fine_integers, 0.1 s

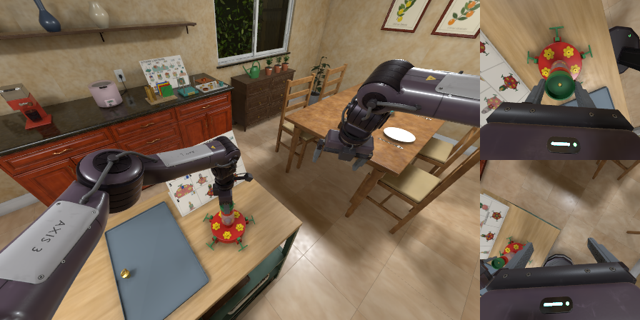R 549 -342 413, 27 -11 -96, -38 -92 -1, 110. L 573 16 184, 0 0 -100, -100 -1 0, 57. Base. Camera 142 -8 804, 75 -5 -66, -7 -100 0
54907,-34186,41272,29969,-6011,4490,11000,57315,1577,18436,-22322,22091,-25,5684,0,0,0

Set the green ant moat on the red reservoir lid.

54919,-34211,41263,29962,-6009,4491,11000,57327,1548,18047,-22361,22134,99,5400,0,-3,0
